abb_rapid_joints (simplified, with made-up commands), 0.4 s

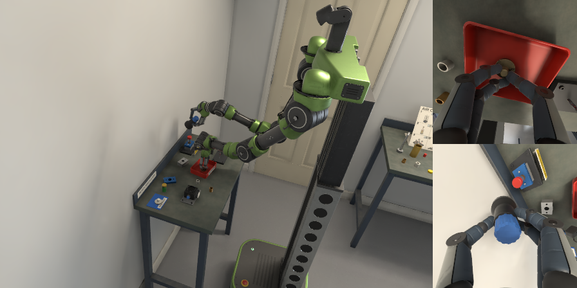R joints 0 7 102 -32 -42 -133, 676 -268 1103, 56 -5 -83, -71 50 -50, 29, tips 0 -23 144, 12 23 146, -12 21 145. L joints -32 31 44 36 -61 105, 542 -123 893, 0 8 -100, -6 -100 -8, 0, tips 0 10 144, 12 -13 146, -12 2 143. Torso joints 809. Base. Camera 173 1297 2094, 18 -80 -57, -96 -27 9
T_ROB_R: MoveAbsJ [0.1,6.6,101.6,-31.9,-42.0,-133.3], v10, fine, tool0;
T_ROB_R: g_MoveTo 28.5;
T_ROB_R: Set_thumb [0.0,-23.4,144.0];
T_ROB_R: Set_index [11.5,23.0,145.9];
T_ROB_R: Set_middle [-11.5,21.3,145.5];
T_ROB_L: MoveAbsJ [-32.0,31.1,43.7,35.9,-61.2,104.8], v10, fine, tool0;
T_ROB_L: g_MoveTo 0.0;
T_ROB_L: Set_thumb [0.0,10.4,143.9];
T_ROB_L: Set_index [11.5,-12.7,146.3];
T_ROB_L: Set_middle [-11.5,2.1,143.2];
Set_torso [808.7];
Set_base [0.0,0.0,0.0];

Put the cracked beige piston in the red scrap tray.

T_ROB_R: g_MoveTo 14.0;
T_ROB_R: Set_thumb [0.0,6.8,130.8];
T_ROB_R: Set_index [11.5,-4.8,133.9];
T_ROB_R: Set_middle [-11.5,-5.6,133.5];
T_ROB_L: MoveAbsJ [-32.0,30.9,43.2,35.9,-60.3,104.2], v10, fine, tool0;
T_ROB_L: Set_thumb [0.0,3.2,141.3];
T_ROB_L: Set_index [11.5,0.6,140.6];
T_ROB_L: Set_middle [-11.5,3.7,142.5];
Set_base [-0.1,0.1,0.0];
